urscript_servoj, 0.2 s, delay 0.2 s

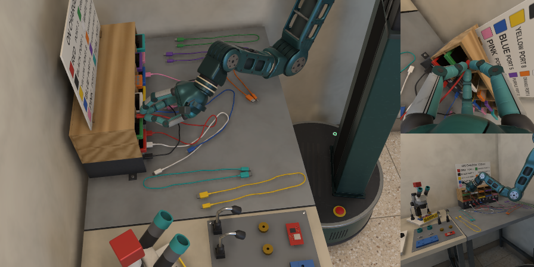R joints -43 18 109 11 -72 70, 536 359 201, 92 21 -34, 36 -81 47, 6, tips 0 -9 152, 12 7 154, -10 6 153. Torso joints 620. Base. Camera 245 1081 1058, 13 -61 -78, -99 -14 -6
servoj([-0.7522, 0.3217, 1.9005, 0.1879, -1.2639, 1.2248])
rq_move(244)
set_thumb([0.000, -0.009, 0.152])
set_index([0.012, 0.007, 0.154])
set_middle([-0.010, 0.006, 0.153])
set_torso([0.620])
set_base([0.000, 0.000, 0.0000])

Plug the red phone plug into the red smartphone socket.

rq_move(254)
set_thumb([0.000, -0.008, 0.153])
set_index([0.007, 0.004, 0.153])
set_middle([-0.007, 0.004, 0.151])
set_base([0.000, 0.000, -0.0005])
